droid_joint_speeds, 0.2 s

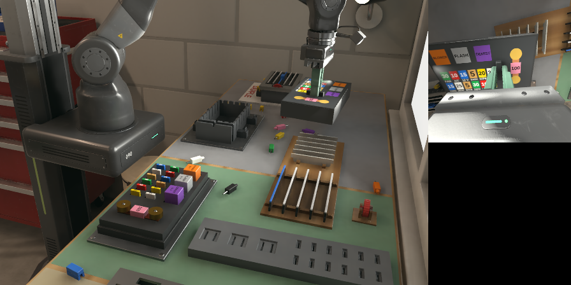R joints -27 42 75 0 63 31, 579 194 141, 0 1 -100, -7 -100 -1, 11. Torso joints 419. Base. Camera 727 -824 466, -35 83 -43, 92 39 0

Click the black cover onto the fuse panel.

[0.35, -0.35, 0.63, 0.01, -0.30, -0.40, 1.00, 0.000, 0.000, 0.000, 0.00]
